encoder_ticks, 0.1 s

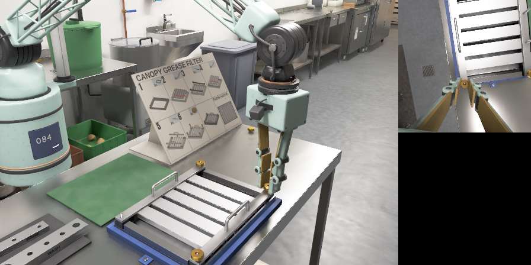R joints -5 58 64 0 58 111, 1023 84 942, 0 0 -100, -96 28 0, 24. Torso joints 153. Base. Camera 1357 -640 1422, -56 73 -41, 79 61 0
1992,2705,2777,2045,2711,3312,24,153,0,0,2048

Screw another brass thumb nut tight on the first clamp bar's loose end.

1993,2703,2782,2048,2703,3542,14,153,0,0,2048
